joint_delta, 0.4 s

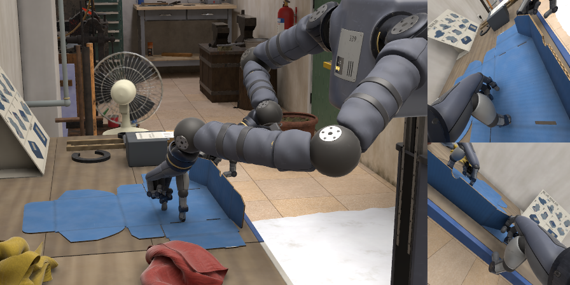R joints 44 62 -97 135 -21 -69 96, 399 -181 835, 33 4 -94, 93 11 34, 31, tips 16 15 108, 16 79 108, 6 44 74, -10 40 66, -22 39 60. L joints 53 31 -66 85 74 -56 -27, 551 55 837, 1 0 -100, -35 94 -1, 43, tips 16 -6 124, 15 -84 125, 6 -43 73, -9 -41 64, -21 -40 58. Torso joints 708. Base. Camera 817 1547 1372, -23 -94 -24, -97 24 0

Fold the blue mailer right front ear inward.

R544379541510624300489501t500500500i500500501m500500500r500500500l500500500 L491493493478499505486506t500503500i500493500m500500499r500500500l500500500 B500500500
